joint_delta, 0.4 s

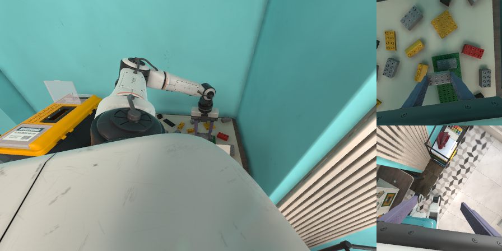R joints 133 39 -97 110 -51 98 -108, 343 -144 419, 0 0 -100, 0 -100 0, 128. L joints 69 92 -92 88 -88 67 61, 332 595 74, 0 0 -100, 91 -41 0, 62. Torso joints 378. Base. Head 73 40. Camera 94 82 607, 22 74 -64, 96 -29 0

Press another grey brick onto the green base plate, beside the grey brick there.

R500501500500500500499500 L478439495469492474540490
